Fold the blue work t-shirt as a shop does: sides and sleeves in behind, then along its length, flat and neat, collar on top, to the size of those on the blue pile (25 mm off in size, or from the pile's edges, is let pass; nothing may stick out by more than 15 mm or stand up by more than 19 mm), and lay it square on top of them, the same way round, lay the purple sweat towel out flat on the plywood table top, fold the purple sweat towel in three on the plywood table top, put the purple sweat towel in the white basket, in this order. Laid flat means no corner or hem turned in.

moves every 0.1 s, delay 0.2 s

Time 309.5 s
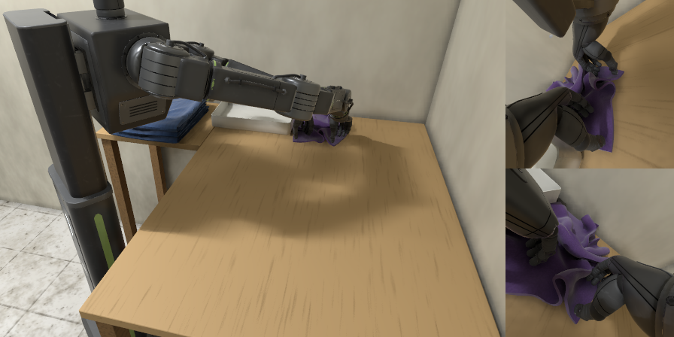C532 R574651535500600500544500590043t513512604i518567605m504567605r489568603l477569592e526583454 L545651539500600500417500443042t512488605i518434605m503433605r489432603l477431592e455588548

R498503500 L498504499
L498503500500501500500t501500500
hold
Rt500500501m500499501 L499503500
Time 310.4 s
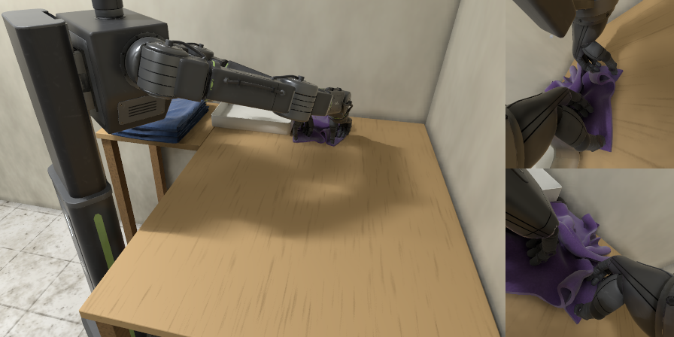C532 R574652535501600500544500590042t512512605i517566605m503567605r489568603l477569592e526584455 L545652539500600500417500444042t513488605i518433605m503433605r489432603l477431592e455589547

Rm499499500
Li500499500
hold
R498502499t501500499
Ri501501500
hold
Rm501500500
Rt500503500i500498500m501499500r500495500l500496500 Lt500497500i500501500m500501500r500505500l500504500
Rt501513499i500493500m501496500r500494500l500494500 Lt501488498i500506499m500503499r500507500l500506500
R498502500t501522496i499488499m500494499 Lt501480496i500510499m500506499
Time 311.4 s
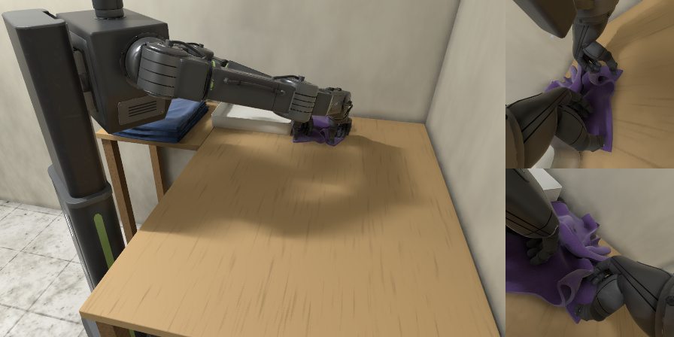C532 R574652535501600500544500590042t513512604i518567605m503567605r489568603l477569592e526584454 L545652539500600501417500444042t513488605i518433605m503434605r489432603l477431592e455589547

Rt502524495i499487498m500492499r500496499l500496500 Lt502479495i500511498m500507498r500504499l500504500
Ri500488498m500492499r500495500l500495500 Lt501482495i500511498m500508499r500504499l500504500
Rt500504500i500494499r500494500l500494500 L498501499t500494499i500506499r500505500l500505500
Rt499498501 L498501499t500500501i500503500m500503501
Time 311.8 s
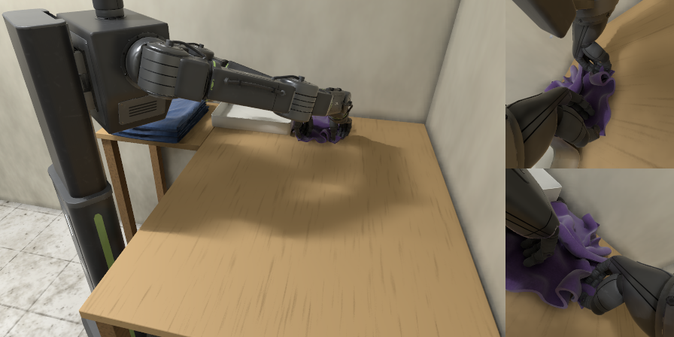C532 R574652535501600500544500590013t514533601i517557604m503560604r489561602l477563592e526584454 L546652539500600500417500444016t514470601i518442604m503440604r489440602l477438592e455589547

R498502499t499492503i500502501m500501501r500499500l500499500 L498501499t500508503i500498501m500499501r500501500l500501500
Rt499486503i500506501m500504501r500504500l500504500 Lt499514504i500494502m500497502r500497500l500497500
Rt499484503i500507501r500505500l500506500 L498502499t499515503i500493501m500496501r500495500l500495500
R498502499t499485503i501508502m500505502 Lt499514502i500493501m500496501
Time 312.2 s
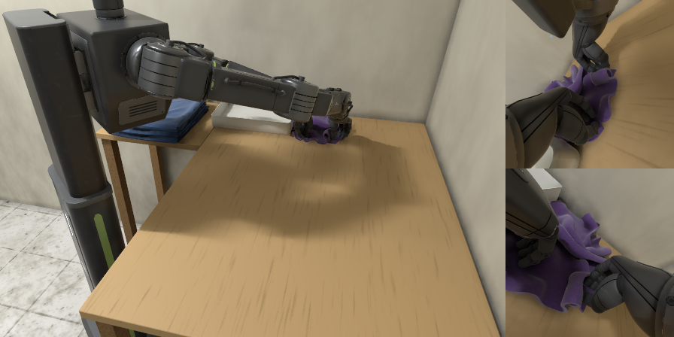C532 R574652535501600500544500590011t514532602i517554604m504556604r489556602l477558592e526584454 L545652539500600500417500444012t514469602i518446604m503443604r489443602l477441592e455589548

Rt499488502i501507502m500504502l500502500 L499503500t499511501i500494501m500496501
Rt499490501i501506501m500504501 Lt500509501i500495501m500496501
Ri500505500m500504501 Lt500507501i500496501
R499503500t500496500i500502500m500501501r500499500l500498500 Lt500499501i500499501m500499501r500504500l500504500
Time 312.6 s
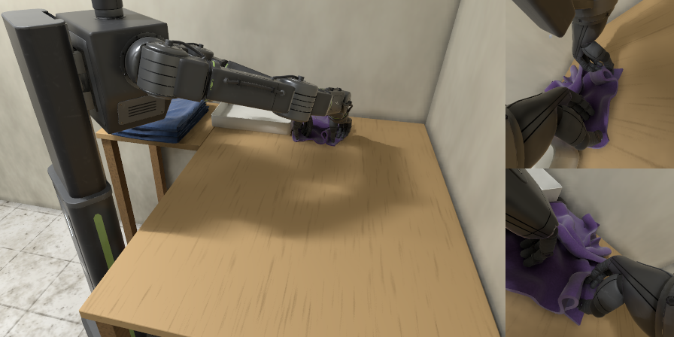C532 R574652535501600500544500590029t512519604i518560605m504560605r489561602l477563592e526584455 L545652539500600500417500444029t512482604i517440605m503440605r489439602l477437592e455589547

Rt501505500i500498500r500495500l500495500 Lt501486498i500506499m500503500r500506500l500506500
R499502500t502518496i500491498m500496499r500494500l500494500 L499502500t502474492i500512497m500506498
Rt503530491i499484496m500493498 Lt503469488i500516495m500509497
Rt505538482i499479493m500489496 Lt503477490i500513496m500508498r500503500l500503500
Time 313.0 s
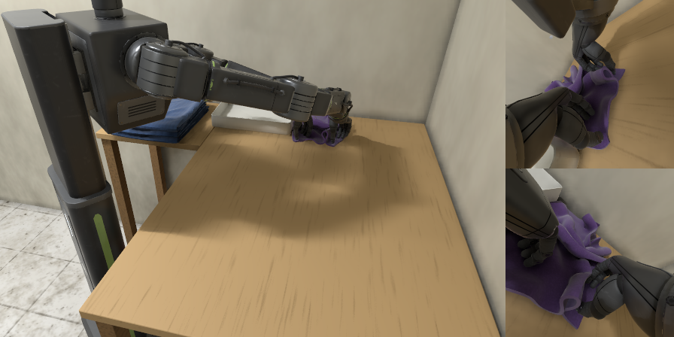C532 R574652535501600500544500590031t512517604i518560605m504560605r489558602l477560592e526584455 L545652539500600500417500444025t513478604i517441605m503440605r489443602l477441592e455589547

Rt503525488i499485495m500491498r500497500l500497500 L499501500t501493498i500506499r500503500l500504500
R497501499t502514494i500489497m500495499r500496500l500496500 Lt498522508i500491503m500495503r500497500l500498500
Rt501506498i500493499m500497500l500496500 L498501499i500489504m500493504r500495500
R498499500m500497500r500497500l500496500 L499499500t499519506i500487504m500492504r500494500
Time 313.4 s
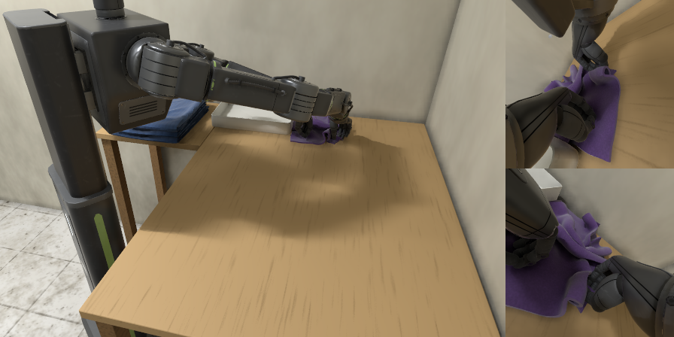C532 R574652535500600500544500590002t514537600i517551603m503553603r489554602l477556592e526584455 L546652539500600500417500444000t514457597i518451603m503449603r489447602l477445592e455589547

R499499500t501508497i500491498m500496500r500497500l500497500 Lt500510503i500489503m500493503r500497500
Rt501509497r500497500l500497500 L499501501t500506501i500491501m500494502r501500500
Ri500490497m500496499 Lt500505501r500501500
Rt501511496m500495499r500498500l500498500
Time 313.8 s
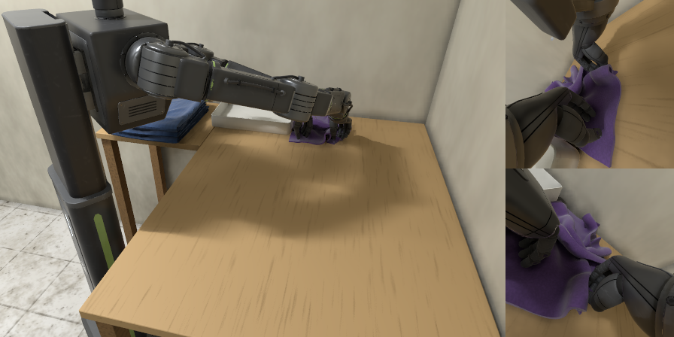C532 R574652535501600500544500590003t514536601i517551604m503552604r489550602l477551592e526584455 L545652539500600500417500444022t513477604i517443606m503442606r489441602l477441592e455589548

Rt502520490i499485495m500493498 L499500500t500502501i500497501m500499501r500503500l500502500
Rt504528482i499480491m501490496 L499497500t500495499i500503499m500502499r500505500l500505500
Rt504529481i499478490m501489496r500498500l500499500 L499494500t501487497i500508498m500505498r500507500l500506500
Rt505530480l500498500 L499491500t501482494i500512496m500507497
Rm500489495 L499490500t501487496i500508498m500505499
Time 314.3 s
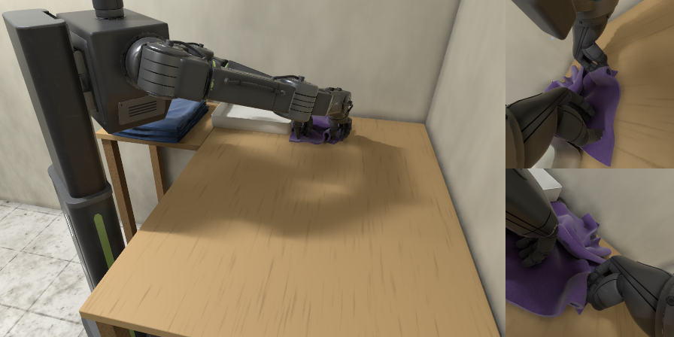C532 R574652535500600500544500590001t514537601i517550605m503551604r489548602l477549592e526584455 L545651539500600500417500444023t513477605i517442606m503442606r490444602l477443592e455588548

Ri500477489m500488495r500498500l500498500 L498492500t500499500i500501500m500501500r500499500l500498500
Rt505530480 L498494500t499514503i500492502m500495501r500493500l500493500
Rl500499500 L499496501500501499500t499517504i500490502m500494501r500492500l500492500
Ri500476489l500499500 L499496501t499515503i500491502m500494501r500493500l500493500
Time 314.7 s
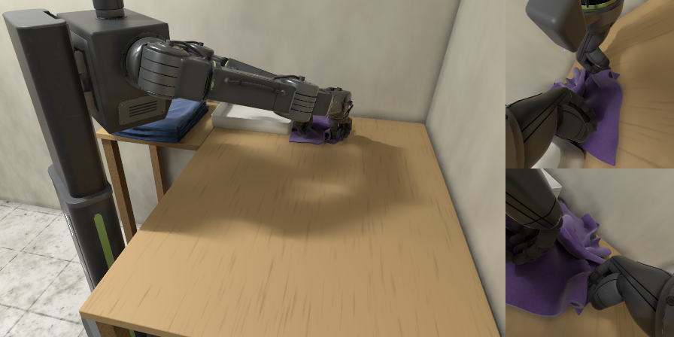C532 R574652535500600500544500590001t514537601i517551605m503551605r489546603l477547592e526584454 L545649539500600500417500444000t514463600i517451603m503448604r490449602l477447592e455587549

L499497501t500510502i500494501m500495501r500495500l500495500
Rt505531479r500499500 L498497500501501499500t500506500i500496500m500496500r500496500l500496500
Rm501488495l500499500 L498497501t500506500i500495500m500495500r500495500l500496500
L498497501501502499500t500503500i500498500m500497500r500498500l500498500
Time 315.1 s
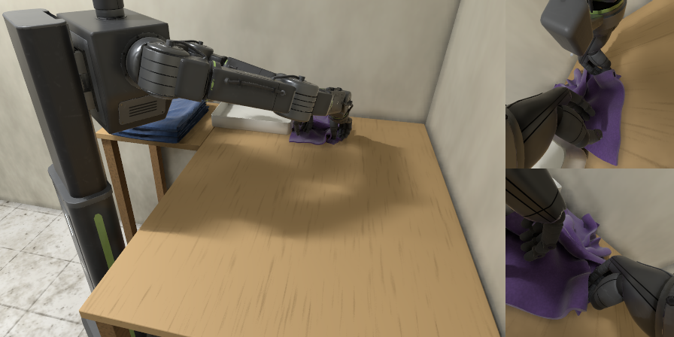C532 R574652535500600500544500590001t514537602i517550605m503550605r489545603l477546592e526584454 L545648539500600500417501445027t513480605i517441606m503441605r489440602l477438592e455587550

Ri499475488 Lt500505500i500495500m500495500r500495500l500495500
Rm501487494 L499498501
L499498501500501500500t500506500i500494500m500494500r500494500l500494500
Rr500499499 L498498501500501499500t500503500i500497500m500497500r500497500l500497500
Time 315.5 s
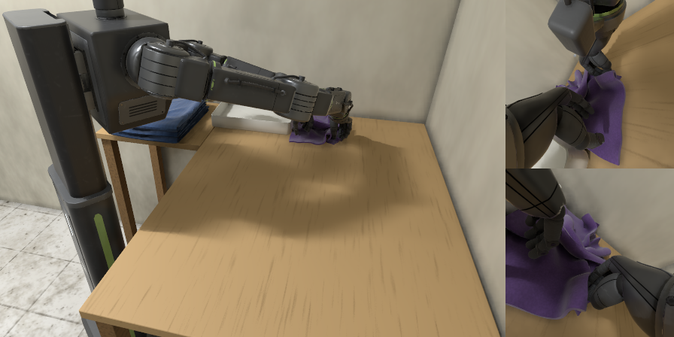C532 R574652535500600500544500590001t514537602i517550605m503550605r489544603l477545592e526584454 L545647539501600501416502446036t513485605i517437606m503436605r489436602l477434592e454587551

L498499501500502499500t500506500i500494500m500494500r500494500l501497500
L498499501t500504500i500497500m500497500r500497500l500497500
Lt500506500i500494500m500494500r500494500l501498500
L499500500l500497499
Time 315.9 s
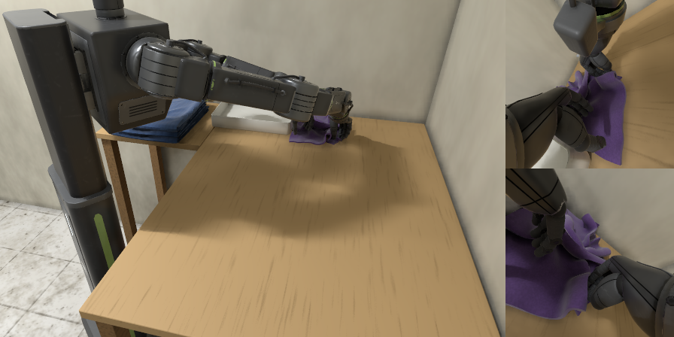C532 R574652535500600500544500590001t514537602i517550605m502550605r489543602l477545592e526584454 L545647540502600501415503447047t512490605i517431606m503431605r489430602l477428592e454587552

L499501500i500497500m500497500r500497500l500497499
L499503500
L499504500
L499505500
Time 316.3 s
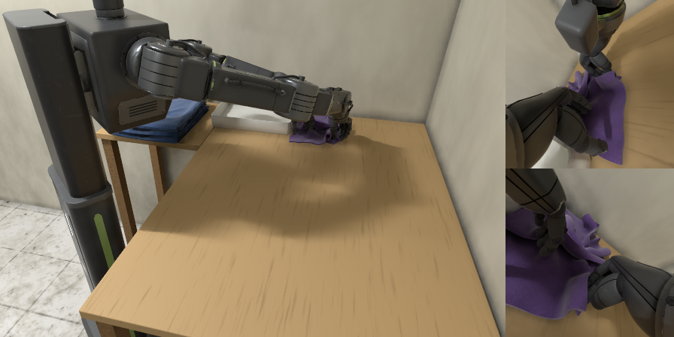C532 R574652535500600500544500590001t514537602i517550605m502550605r489543602l477545592e526584454 L545647540502600501415503448058t512496605i517425606m503425605r489425602l477425592e454587552

L499505500
L498506500
L498506500
L498506500
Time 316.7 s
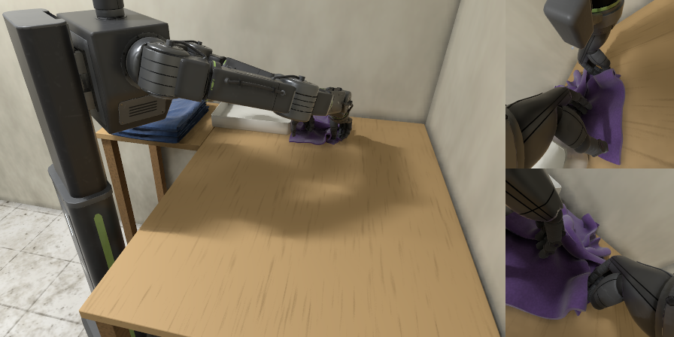C532 R574652535500600500544500590001t514537602i517550605m502550605r489543602l477545592e526584454 L545648540502600501415503448058t512496605i517425606m503425605r489425602l477423591e454588551

hold
hold
L499500500
hold
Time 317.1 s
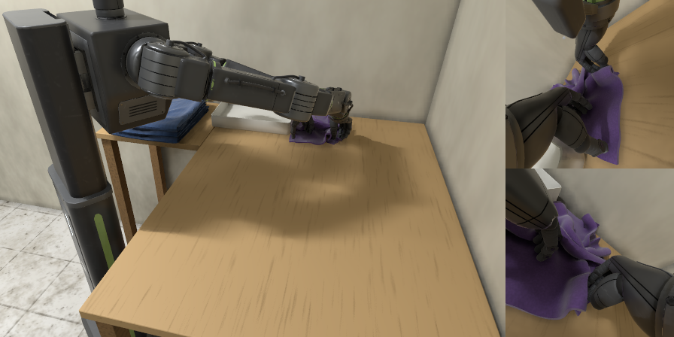C532 R574652535500600500544500590001t514537602i517550605m502550605r489543602l477545592e526584454 L545650540502600501415503448058t512496605i517425606m503425605r489425602l477423591e454589551

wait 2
L499501500
L499503500
L499505500
L499506500
L499505500
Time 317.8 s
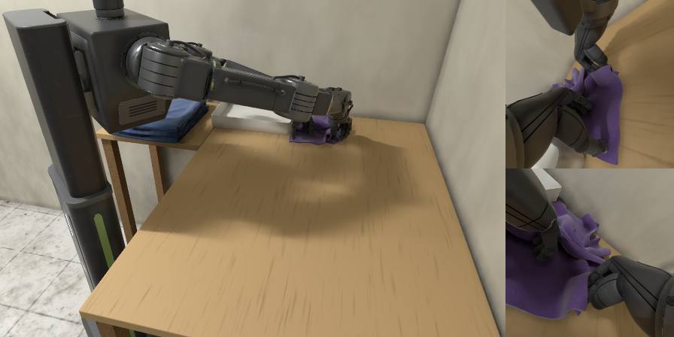C532 R574652535500600500544500590001t514537602i517550605m502550605r489543602l477545592e526584454 L545651540502600501415503448058t512496605i518425606m503425605r489425602l477423591e454589550

hold
hold
L499503500
hold
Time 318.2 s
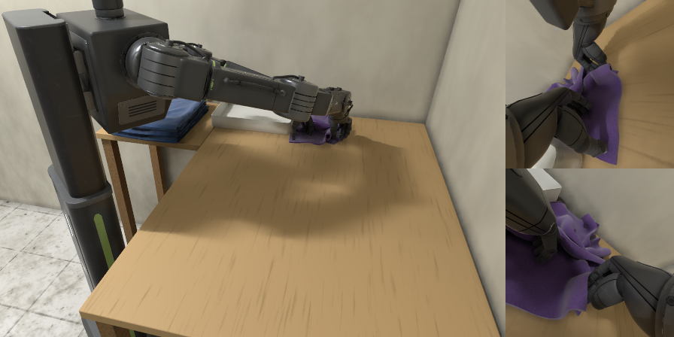C532 R574652535501600500544500590001t514537602i517550605m502550605r489543602l477545592e526584455 L545652540502600501415502448058t512496604i517425606m503425605r489425602l477423591e454589550

hold
Lt501500500
hold
L499502500
Li500501499
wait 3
Lt501498500i500501500m500502500r500502500l500502501
L499503500t501497500i500501501
Lt500496500i500503501m500503500
Lt501492500i500506500m500502500r500507500l500507500
Lt501479499i500512500m500505500
Lt502467495i500517498m500508499
L499503500t502468494i500516498m500509499r500505500l500503500
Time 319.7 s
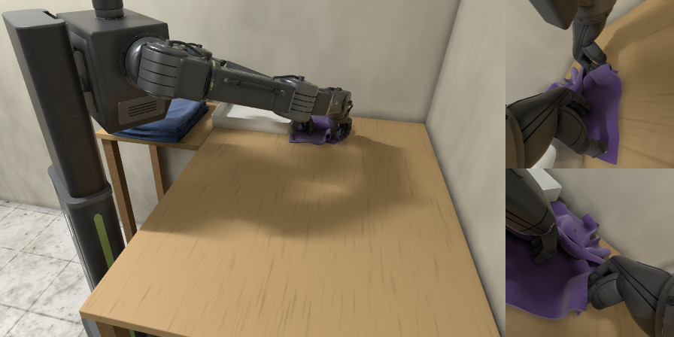C532 R574652535501600500544500590001t514537602i517550605m502550605r489543602l477545592e526584455 L545652540502600501415502448056t512496604i517428605m503427605r489428602l477426592e454589550

Lt502481495i500512498m500509499r500508500l500507500
Lt500498500m500508500r500511500l500511500
L498502500t499506502i500503500r500510500l500510500
L498503500t499508504i500501501r500507500l500507500
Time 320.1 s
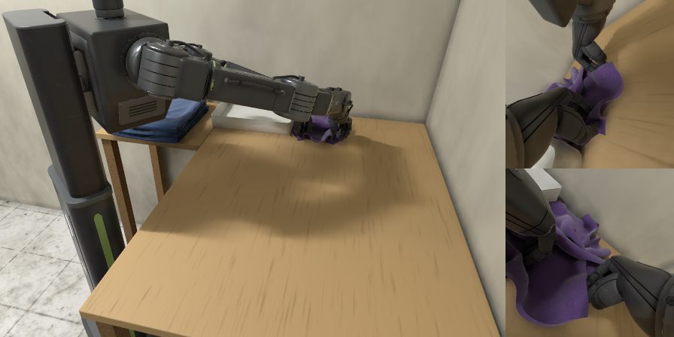C532 R574652535500600500544500590001t514537602i517550605m502550605r489543602l477545592e526584455 L545652540502600501415503448011t514464599i517445604m503436604r489436602l477434592e454590550

Lt499508503i500500501r500505500l500504500
Lt499507502i500499501m500501501l500503500
Lt500506502r500503500l500503500
Lm500501501l500502500
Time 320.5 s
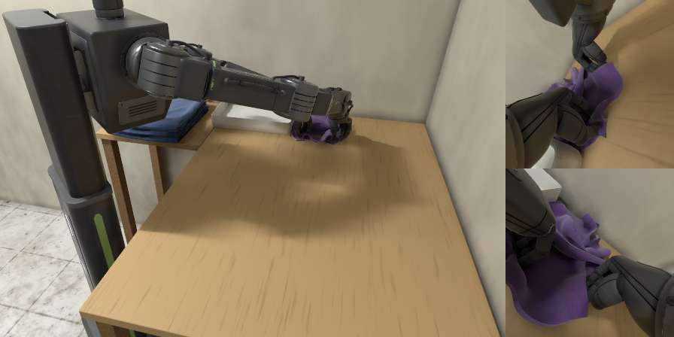C532 R574652535501600500544500590001t514537602i517550605m502550605r489543602l477545592e526584455 L545652540503600502415503448013t513470602i518447604m503441604r489446603l477445592e454590550

Lt500508502i500496501m500499501r500497500l500497500
Lt500513502i500490501m500495501r500490500l500490500
Lt500516502i500487501m500492500r500486500l500487500
Lt500516501i500487500m500491500r500488500l500488500
Lt500516501i500489500m500492500
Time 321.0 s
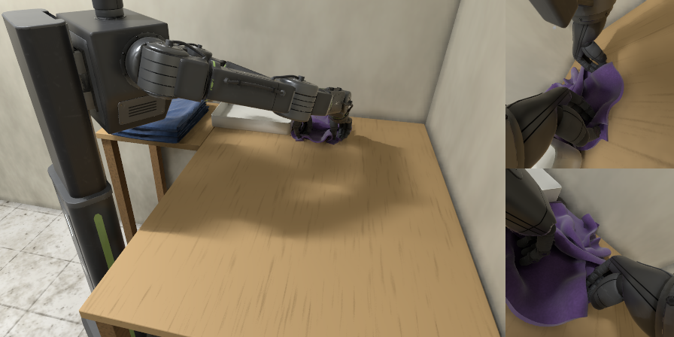C532 R574652535501600500544500590001t514537602i517550605m502550605r489543602l477545592e526584455 L545652540503600502415503448021t513475603i517443605m503440605r489442603l477441592e454590550

L499503500t499516500i500492500
Lt499515501m500497501
Lt499512501i500499501m500500501r500502500l500501500
Lt500495500i500503500m500501500r500504500l500504500
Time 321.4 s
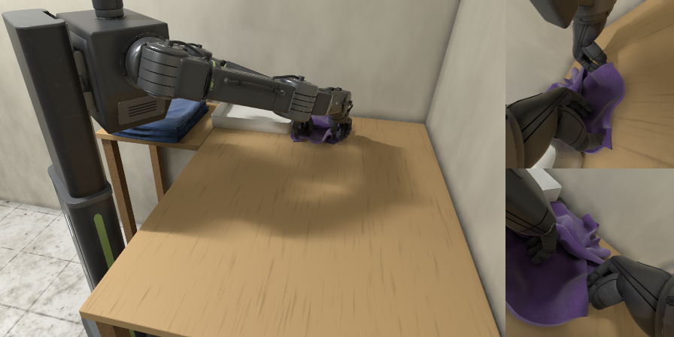C532 R574652535501600500544500590001t514537602i517550605m502550605r489543602l477545592e526584455 L545652540502600501415503448042t513485603i517431605m503432605r489433603l477431592e454590550

Lt502478496i500512499m500505499
Lt504463489i500519497m500509498
Lt505460484i500521495m500511497
Lt503475489i500516496m500510498r500505500l500504500
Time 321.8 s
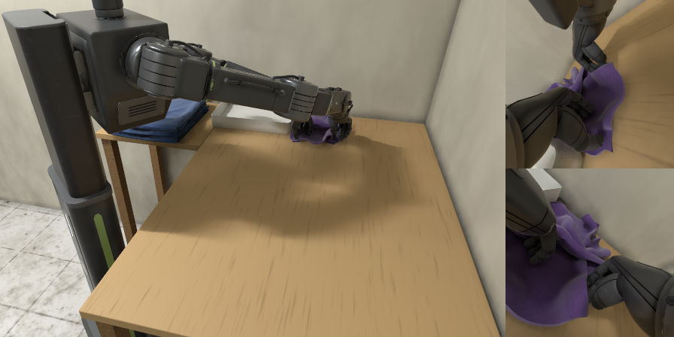C532 R574652535501600500544500590001t514537602i517550605m502550605r489543602l477545592e526584455 L545652540502600501415502448032t513479603i517437605m503434605r489436603l477435592e454590550

Lt500495500i500508499m500506500r500507500l500507500
L498502499t499503503i500505500m500503501r500507500l500508500
Lt499506504i500504500r500505500l500506500
L499504499t498507504i500503500m500502501r500505500l500505500
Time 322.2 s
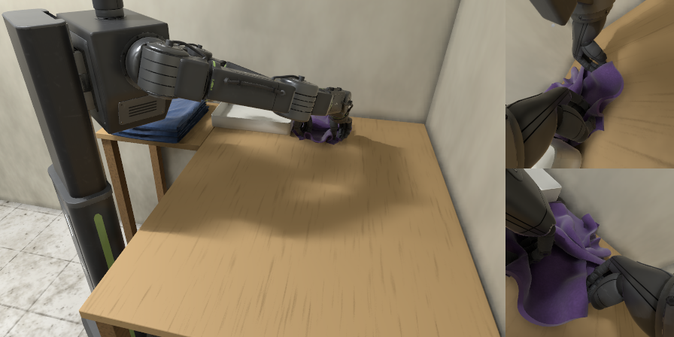C532 R574652535501600500544500590001t514537602i517550605m502550605r489543602l477545592e526584454 L545652540503600502415503448002t515458598i518445604m503443603r489442603l476440592e454590550

Lt499507504i500502500
L498503499t499508503i500499500m500500501r500500499l500499500
Lt499513503i500496501m500497501r500495500l500494500
Lt499516503i500493501m500495501r500492500l500492500
Lt499516502i500493501r500493500l501493500
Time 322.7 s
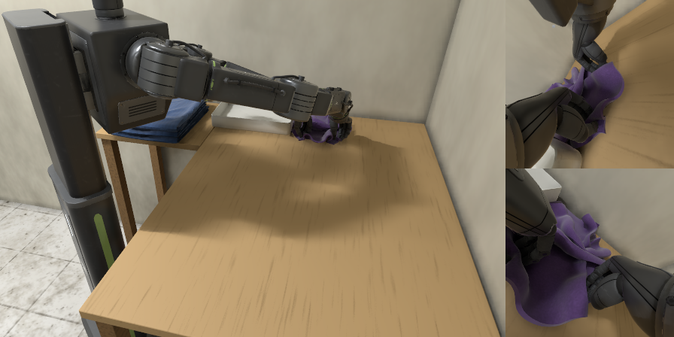C532 R574652535501600500544500590001t514537602i517550605m502550605r489543602l477545592e526584455 L545652540503600502415503448008t514466602i518446604m503444604r489447602l476446592e454590550

Lt499515502i500493501m500495501
Lt500515501i500494501
Lt500514501m501496501
Lt500510501i500498500m501499500r500502500l500502500
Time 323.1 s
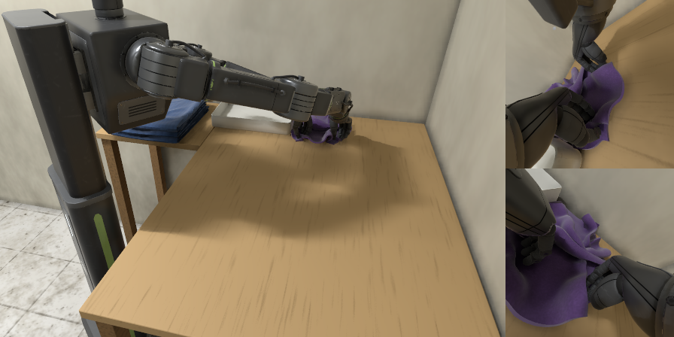C532 R574652535501600500544500590001t514537602i517550605m502550605r489543602l477545592e526584455 L545652540503600502415503448023t513476604i518441605m503440605r489439602l477437592e454590550

L499503500t500504501i500499500l500501500
Lt501489499i500506499m500503499r500506500l500506500
Lt502477494i500512497m500506498
Lt504467487i500517495m500509497r500503500
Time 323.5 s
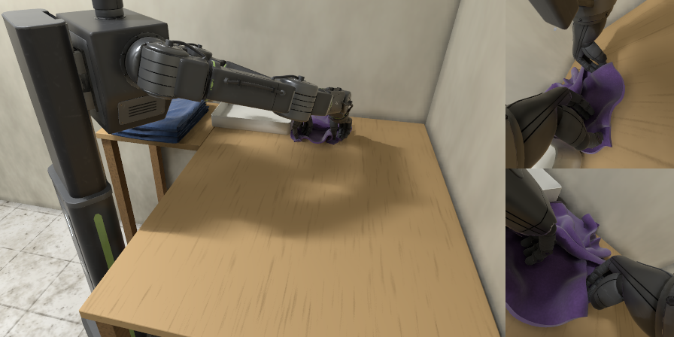C532 R574652535501600500544500590001t514537602i517550605m502550605r489543602l477545592e526584455 L545652540502600501415503448031t512483604i517439605m504439605r489440602l477438592e454590550

Lt503476491i500512497m500507499r500502500l500502500
Lt501494498i500505499r500503500l500503500
L498502500t500500501i500503500m500502501r500503500l500503500
Lt500502502i500502501r500504500l500504500
L498503500t499504503i500501501m500501501
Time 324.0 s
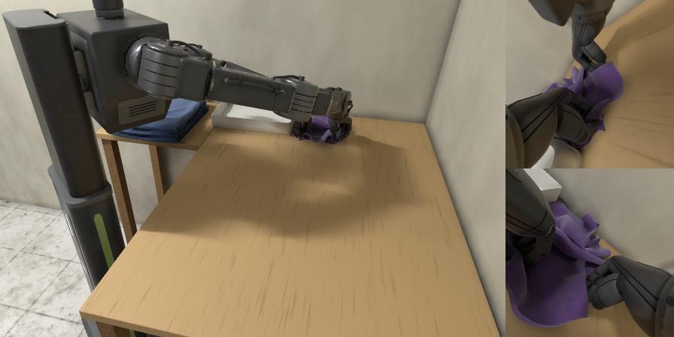C532 R574652535501600500544500590001t514537602i517550605m502550605r489543602l477545592e526584454 L545652540502600502415503448004t514463600i518448603m504445604r489446602l477444592e454590550

Lt499505503i500500501r500503500l500503500
Lt499505502
Lm500501500r500502500l500502500
Lt499506501i500498500r500499500l500499500
Lt499509502i500496501m500498501r500495500l500495500
Lt499511502i500494501m500497501r500492500l500493500
Lt499510502i500494501l500493500
L499503500t500511502i500494501m499497501
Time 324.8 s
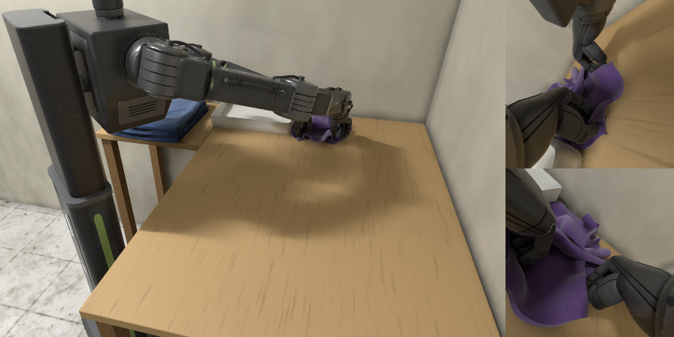C532 R574652535501600500544500590001t514537602i517550605m502550605r489543602l477545592e526584455 L545652540503600502415503448010t513469603i518448604m504446605r489449602l477447592e454590550

Lt500511502i500494501m499497501
Lt500511502m499497501
Lt500505501i500497500m500499500r500502500l500502500
Lt500502500i500499500
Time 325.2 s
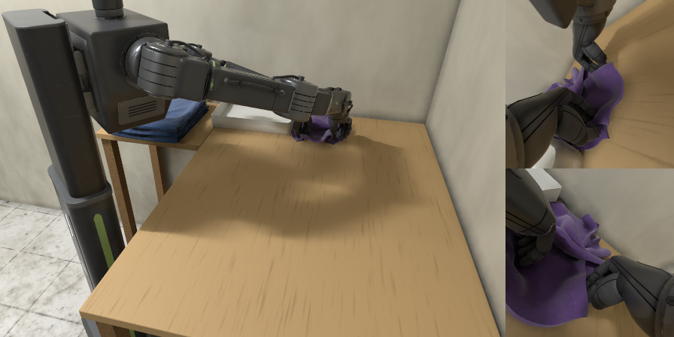C532 R574652535501600500544500590001t514537602i517550605m502550605r489543602l477545592e526584455 L545652540502600501415503448018t513474604i518444605m503444605r489442602l477441592e454590550

Lt501495499i500503500m500502500r500506500l500506500
Lt501487497i500507499m500504499
L498503500t502479493i500511497m501506498
Lt502480492i500511496m501506498
Rt505532478 Lt502487495i500508498r500502500l500502500
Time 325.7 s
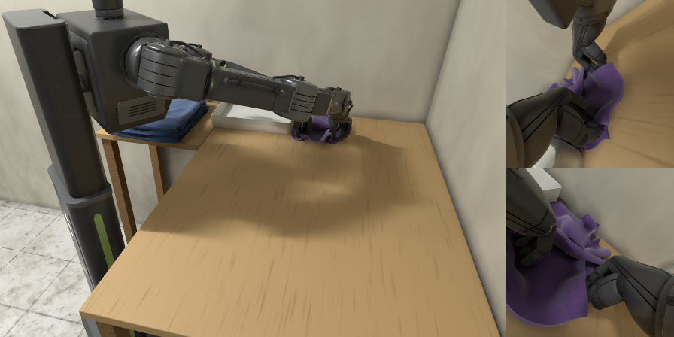C532 R574652535501600500544500590001t514537602i517550605m502550605r489543602l477545592e526584455 L545652540502600501415503448016t513472603i518445605m503444605r489447602l477445592e454590550

L498503499t501490496
Lt501491496
Lt500493498i499506499m500504500r500502500l500502500
Lt501492497i499506498
L499504500t501487494i499509497m500506499
Lt502483492i500512496m500507498r500502500l500501500
Lt503477487i500515494m500509497
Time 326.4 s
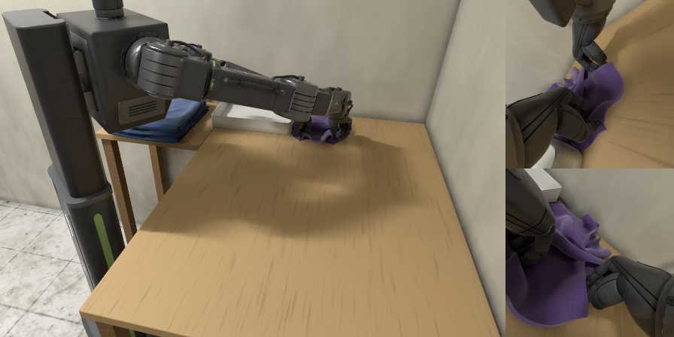C532 R574652535501600500544500590001t514537602i517550605m502550605r489543602l477545592e526584455 L545652540503600502415503448004t513464602i517449604m504447605r489451602l477450592e454590550

L498503500t504473483i499518492m500510496
Lt504470481i499519492m500511496l500501500
Lt505470480i499520491
L498503500r500501500
Lt507470479i503521491m502512495r500502500l500502500
